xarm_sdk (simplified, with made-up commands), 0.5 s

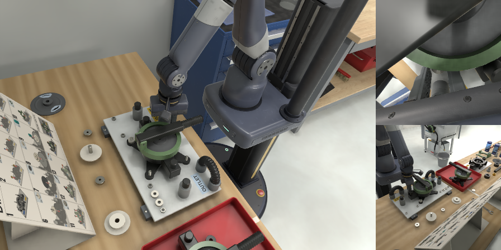R 370 6 25, -1 1 -100, 95 -31 -1, 27. Base. Camera 709 546 740, -42 -53 -74, -86 50 13
arm.set_servo_cartesian([369.6, 6.4, 25.3, -179.5, -0.2, 71.8])
arm.set_gripper_position(206)
base.move(0.0, 0.0, 0.0)

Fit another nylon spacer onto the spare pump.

arm.set_servo_cartesian([371.3, 8.5, 114.5, -179.7, -0.2, 73.8])
